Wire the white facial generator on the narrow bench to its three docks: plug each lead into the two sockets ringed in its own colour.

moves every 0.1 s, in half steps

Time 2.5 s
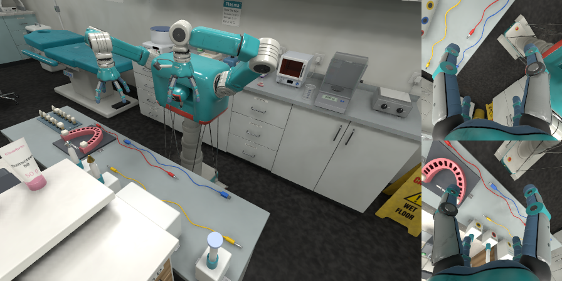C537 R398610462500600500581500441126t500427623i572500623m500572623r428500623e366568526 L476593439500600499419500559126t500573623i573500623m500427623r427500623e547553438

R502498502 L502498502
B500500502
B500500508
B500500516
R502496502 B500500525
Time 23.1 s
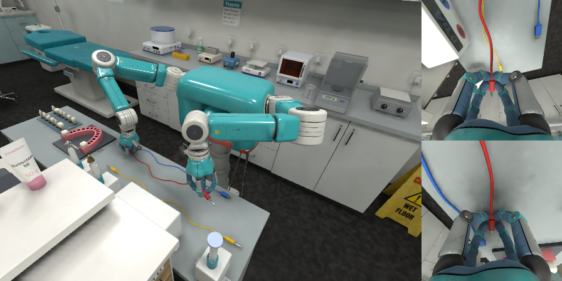C537 R410675444486598513401486499016t500487622i512500622m500517623r483500623e383585489 L500632354513598484514514598011t500511622i509500622m500486623r485500624e565577367

Rt500512494i484500490m500478488r523500488
Rt500513493i482500489m500477487r524500487
R497506506i482500489r523500487 L500498502
R498494504m500478487 L497506506
R500482502502498500500 L495514511500502500500e496502500
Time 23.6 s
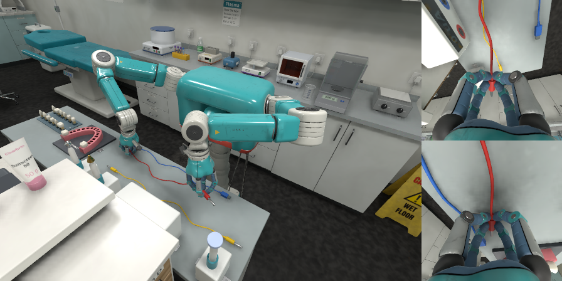C537 R410675445485598514401485499011t500489621i511500621m500514623r486500623e383585489 L499633354513598484514514598011t500511622i509500622m500486623r485500624e565577367

R505468490500482500500t500509495i485500491m500481489r519500489 L492524517500512500500e496502500
R514462481500462502500t500507497i489500494m500484492r516500492 L494530519498524502500
R521468472500446500500e513480477 L494534521498536500500
R522476464500438500500t500508496 L492534521500542500500
R522484462500436500500i488500493r517500491 L490534521500546502500
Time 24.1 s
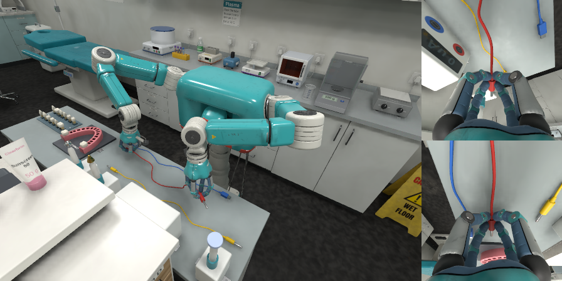C537 R413668439481598508408485463012t500489622i511500621m500515623r485500623e385581486 L497641359508598481538515591011t500511622i509500622m500486623r485500624e565580366

R522490464500434500500 L492532521500548502500
R522494464500432500500 L494530519500546500500
R520496464500434500500 L494530517500546500500
R520496464500434500500e510494479 L492530517498546500500
R520496464500432500500 L492530517498546502500
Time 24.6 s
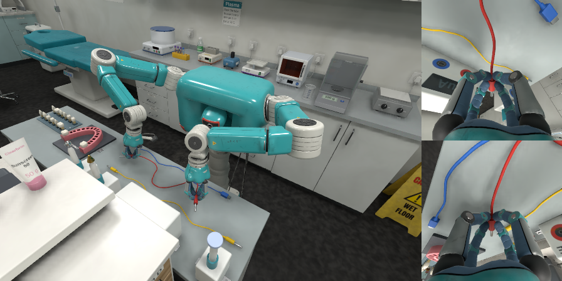C537 R419666428480598495448485416012t500489622i511500621m500515623r485500623e388580479 L494651364499598479574515566011t500511622i509500622m500486623r485500624e566585364

R520496464500434500500 L490532519500546502500
R518498462500434500500 L490532517500546500500e500516496
R517498456500432500500 L486536517500546500500
R515498453500436500500 L484538514500544500500
R512500449500450500500 L479538504500532500500
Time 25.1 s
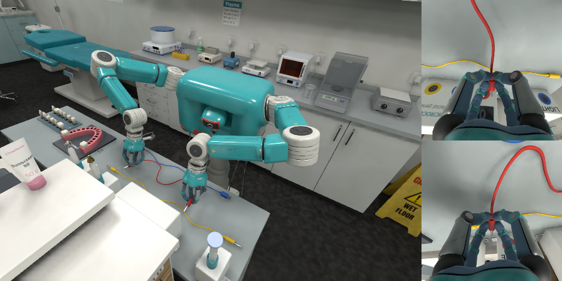C537 R424666416487598484508485401012t500489622i511500621m500515623r485500623e389582474 L490661368490598482595514528011t500511622i509500622m500486623r485500624e565591363

R506498446500468500500 L475532493500516502500
R499498456500484500500 L479520488498506502500
R493498471 L487506487498502500500
R493496487e507496491 L495498493
Re504494496
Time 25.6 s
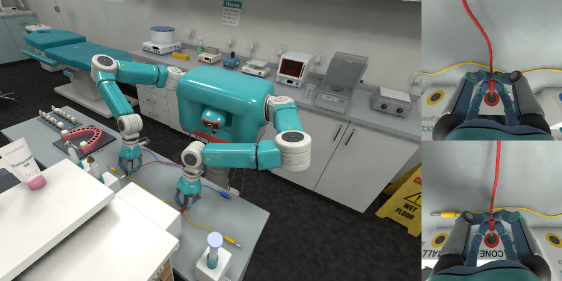C537 R423667405489598483523486404012t500489622i511500621m500515623r485500623e392583469 L485666366489598482597515520011t500511622i509500622m500486623r485500624e561595363

hold
hold
L500496500
hold
hold
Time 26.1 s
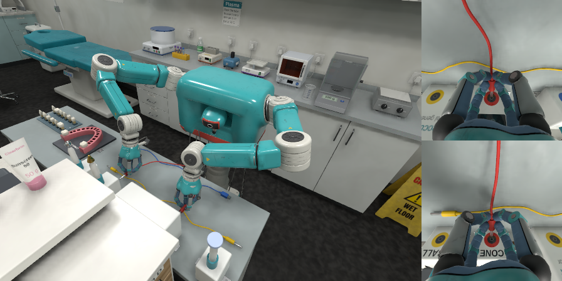C537 R423667405489598483523485404012t500489622i511500621m500515623r485500623e392583469 L486666365489598482597515520011t500511622i509500622m500486623r485500624e561595363

R500496500 L496498498
R498496498502500498500 L493500493
L493500489
L493498487
L491496487
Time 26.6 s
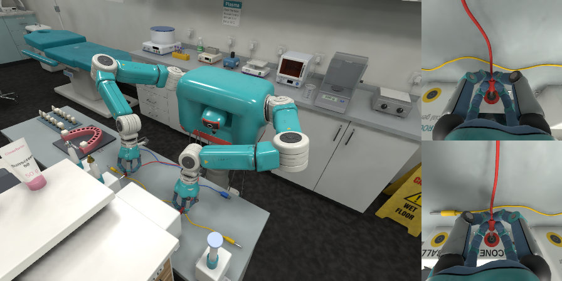C537 R423667405490598484523486404012t500489622i511500621m500515623r485500623e392583469 L484667362489598482597515521011t500511622i509500622m500486623r485500624e560596363

L489496487
L489496487
L491496489
L495496491
Lt500490494i483500490m500519489r520500489
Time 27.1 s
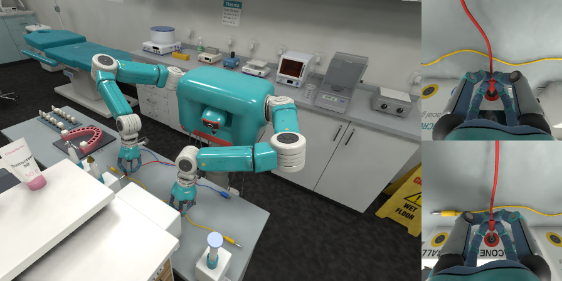C537 R423666405490598483523486404012t500489622i511500621m500515623r485500623e392583469 L482667360489598482597514521011t500511622i509500622m500486623r485500624e558597364

Lt500488493i481500488m500521487r522500487
Lt500487492i479500486m500523485r524500485
R500496500
R496496496
R495498489
R493498487
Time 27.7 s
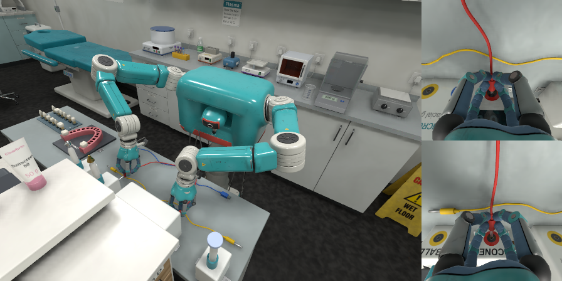C537 R422667403490598484523486404012t500489622i511500621m500515623r485500623e392583468 L482667359489598482597514521011t500510622i509500622m500486623r485500624e558597364

R491498487
R491498487
R489496487
R491496487
R491498487
